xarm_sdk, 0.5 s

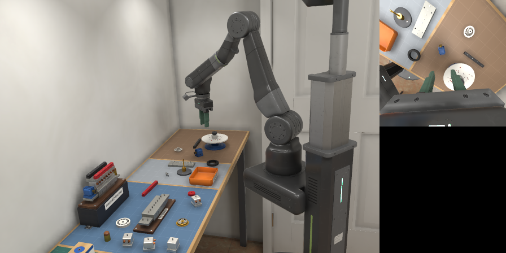R 501 87 163, 0 0 -100, 99 -15 0, 40. Camera -888 990 688, 82 -48 -31, -53 -85 -7
arm.set_servo_cartesian([500.6, 87.0, 163.4, -180.0, -0.2, 81.2])
arm.set_gripper_position(308)

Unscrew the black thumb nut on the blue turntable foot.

arm.set_servo_cartesian([549.4, -2.3, 137.0, -180.0, -0.1, 42.5])
